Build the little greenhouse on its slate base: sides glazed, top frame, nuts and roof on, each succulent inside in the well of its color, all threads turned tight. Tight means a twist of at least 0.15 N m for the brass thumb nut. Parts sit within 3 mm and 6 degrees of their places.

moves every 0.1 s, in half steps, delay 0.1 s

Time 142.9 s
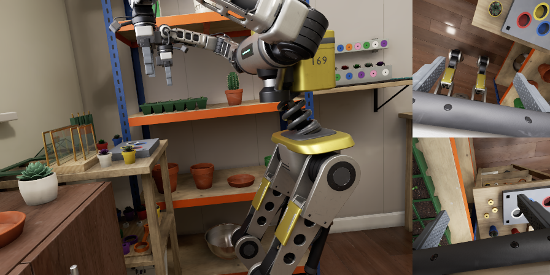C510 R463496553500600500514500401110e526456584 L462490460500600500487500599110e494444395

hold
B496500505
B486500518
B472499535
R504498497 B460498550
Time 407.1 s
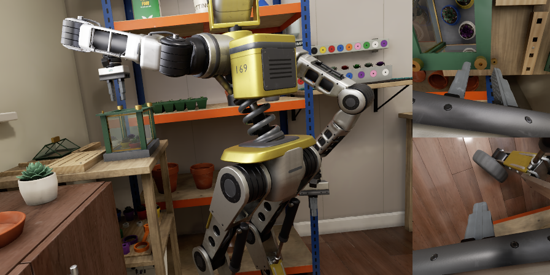C510 R593635497496599486400497506000e619524466 L412506528501600500402501519034e414457456

L464500525500462502500
L464502525500464500500
L465508527500464500500
L465516527500462500500
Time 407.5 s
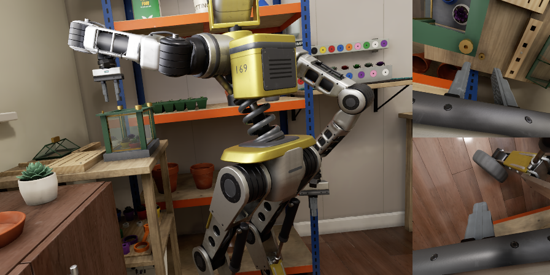C510 R593635497496599486400497506000e619524466 L404507534500600500400500491034e416457462

L467528529500464502500
L477556529500470502500
L489582529500478500500
L503600524500488500500
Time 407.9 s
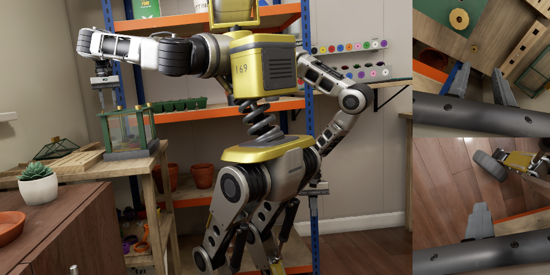C510 R593635497496599486400497506000e619524466 L398516540500600499406500467034e418461470

L512606518e499542516
L513606516e502540512
L513600514
L508582509
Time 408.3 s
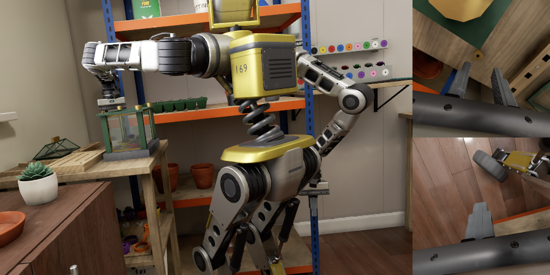C510 R593635497496599486400497506000e619524466 L400539544500600499407500464034e418471475

L505560503
L500532502
L500510500
hold
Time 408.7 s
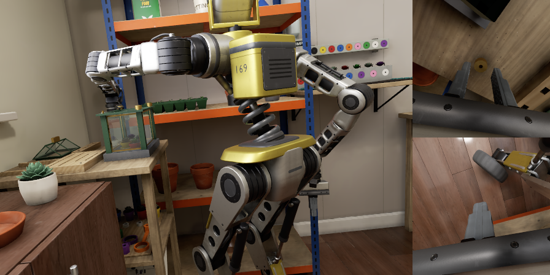C510 R593635497496599486400497506000e619524466 L401550545500600499407500464034e419478478

hold
L500514500
L500528498
L502534498
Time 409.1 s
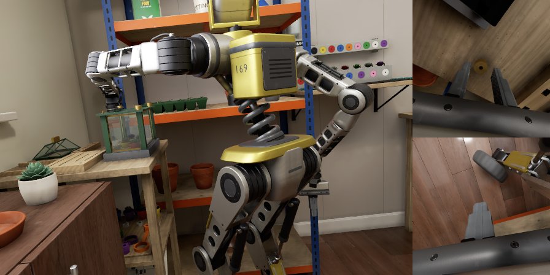C510 R593635497496599486400497506000e619524466 L401552545500600500407500464034e419478478

L500530500
L500518500
hold
hold
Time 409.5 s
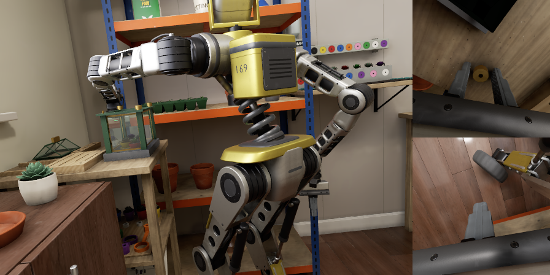C510 R593635497496599486400497506000e619524466 L401557545500600500407500464034e419481478

L500504500500500500476
hold
hold
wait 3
L500474500
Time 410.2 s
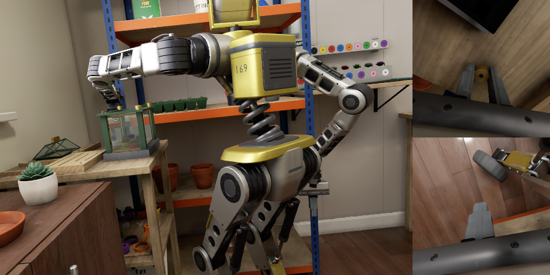C510 R593635497496599486400497506000e619524466 L402557545500600500407500464022e419481478

L500444500
L500412500
L500398500
L500390502
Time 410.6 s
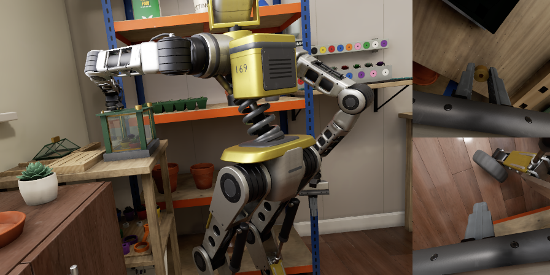C510 R593635497496599486400497506000e619524466 L401546545500600500407500464022e418476476

L500392498500498500500
L502394489500492500500
L504400479500484500500e502446477
L508420466500474500500
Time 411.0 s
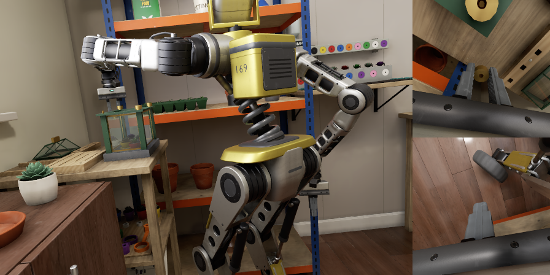C510 R593635497496599486400497506000e619524466 L402522544500600500408500461022e419465474

L510444457500466500500
L509464453500464498500
L511478451500464498500
L511486451500462500500
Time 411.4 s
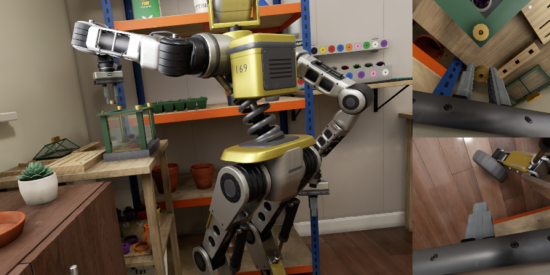C510 R593635497496599486400497506000e619524466 L403509535500600500419500441022e417457464

L509490451498462500500
L509494453498462498500
L511496453500464498500
L511496451500464500500
